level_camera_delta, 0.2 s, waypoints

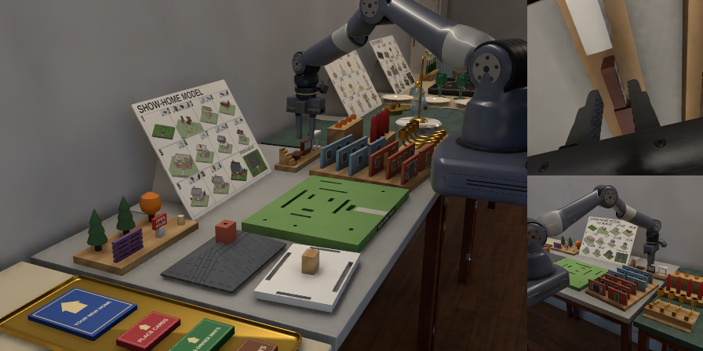R 124 433 1765, 0 100 -1, 89 0 -46, 29. Base. Camera 509, 0 30 95, 100 1 0

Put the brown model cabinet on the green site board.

R500515501 B500500500
